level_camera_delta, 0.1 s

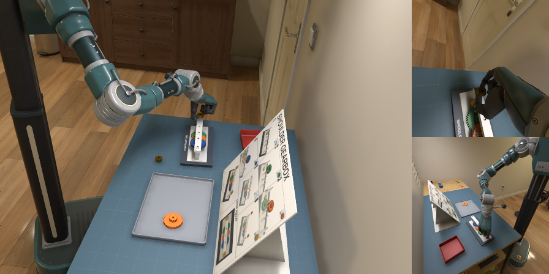R 30 738 1199, 0 100 -1, 66 1 75, 9, tips 18 30 106, 19 63 108, 6 45 63, -10 42 57, -22 42 51. Base. Camera 801, 4 57 82, 100 -7 0

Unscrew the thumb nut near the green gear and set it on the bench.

R502500501501460501491t500507497i501491495m500500500r500501499l501499501 B500500500
